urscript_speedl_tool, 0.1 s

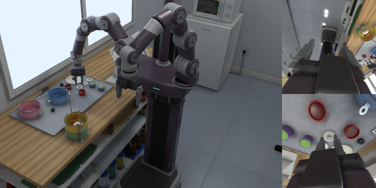R -390 1121 1762, 0 100 -1, -98 0 -20, 32. L -26 787 1115, 0 100 0, -86 0 51, 94. Base. Camera 1174, 2 56 83, 100 -4 0

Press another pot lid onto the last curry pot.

speedl(in_tool([0.002, 0.007, 0.078, 0.00, 0.00, 0.00]), a=5) # right
rq_move(169) # right
speedl(in_tool([0.000, 0.000, 0.000, 0.00, 0.00, 0.00]), a=5) # left
rq_move(0) # left
set_base([0.000, 0.000, 0.00])
